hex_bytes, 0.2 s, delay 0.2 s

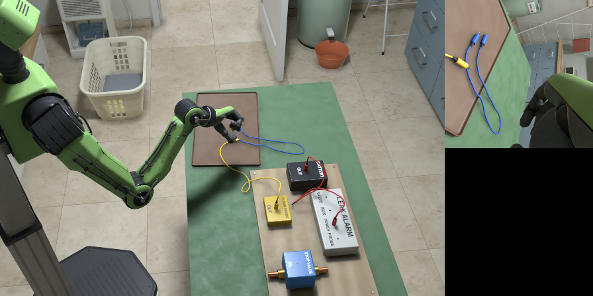R 15 1177 1196, 65 72 -23, 30 3 95, 13, tips 17 27 106, 17 67 108, 6 43 74, -10 41 66. Base. Camera 1336, -2 72 70, 100 3 0

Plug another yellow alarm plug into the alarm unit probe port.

95E97D87D78685679BDB6800800800800800800800800800800800800800800800
